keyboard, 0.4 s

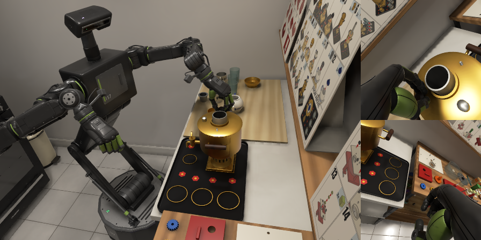R -301 571 688, 0 100 0, 83 0 -55, 8, tips 17 31 106, 18 64 108, 7 43 74, -10 41 66, -22 39 60. L 93 578 898, -1 100 1, -90 -1 44, 9, tips 20 -38 123, 23 -57 124, 6 -68 125, -10 -43 56, -22 -42 51. Base. Camera 827, -7 56 82, 99 12 0

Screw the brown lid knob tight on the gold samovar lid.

L> w1 e23 x9 thumb 3 -2 0 index 1 2 -1 middle 0 0 1
